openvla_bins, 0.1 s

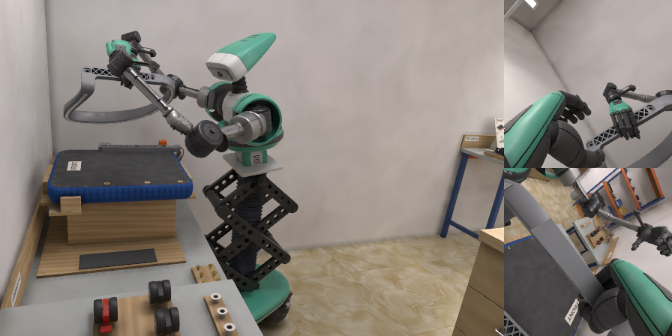R -505 -339 1580, -31 95 7, 55 24 -80, 0, tips 16 33 121, 22 52 126, 4 41 122, -13 47 122, -28 51 110. L -450 -369 1345, -35 21 91, 7 98 -20, 60, tips 15 -10 124, 21 -84 125, 4 -84 125, -12 -85 122, -27 -87 109. Base. Camera 739, 10 -95 -30

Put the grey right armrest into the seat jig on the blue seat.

137 133 113 125 128 127 0 128 128 128 128 128 128 128 128 128 128 128 128 128 128 128 128 128 128 128 128 128 159 128 128 128 128 128 128 128 128 128 128 128 128 128 128 128 128 128 128
